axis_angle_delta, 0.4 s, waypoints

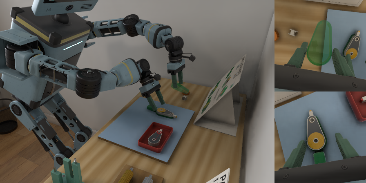R 634 -18 863, 53 -18 -83, -31 -95 1, 66. L 705 109 935, 20 -6 -98, -30 -95 0, 55. Base. Camera 813 -948 1419, -27 85 -46, 95 31 2

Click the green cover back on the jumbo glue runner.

right position: -8.5 -5.1 2.7; rotation: -0.03 0.87 -0.49 0.2
left position: -2.8 -6.2 -2.9; rotation: -0.16 -0.99 -0.06 7.1; gripper: 4.0
base: 0.0 0.0 0.0
